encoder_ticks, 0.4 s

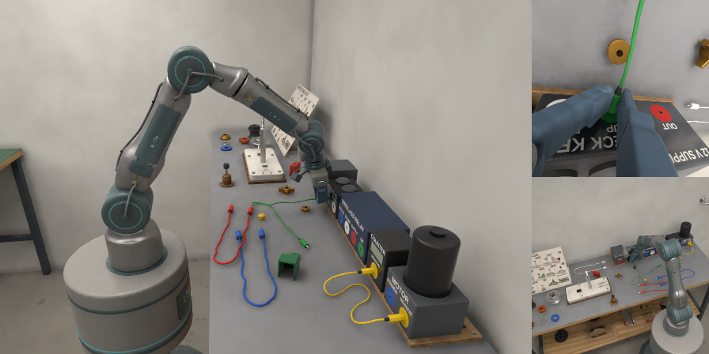R joints -12 23 104 26 40 -14, 586 192 48, 20 33 -92, -16 94 31, 11. Torso joints 37. Base. Camera 425 -893 586, -2 92 -40, 100 2 0
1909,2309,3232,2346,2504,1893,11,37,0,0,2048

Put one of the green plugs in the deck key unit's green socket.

1911,2328,3203,2344,2507,1894,7,37,0,0,2048
